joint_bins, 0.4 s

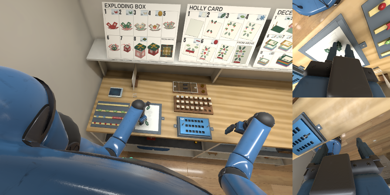R joints 19 18 79 0 -97 -19, 521 -367 117, 0 0 -100, 0 -100 0, 94. L joints -1 -3 88 0 -86 154, 413 208 23, 0 0 -100, 46 89 0, 29. Torso joints 814. Base. Head 23 58. Camera 93 26 919, 49 21 -85, 39 -92 0

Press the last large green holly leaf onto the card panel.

128 128 128 128 128 128 255 133 131 120 128 132 123 78 128 128 128 128 128 128
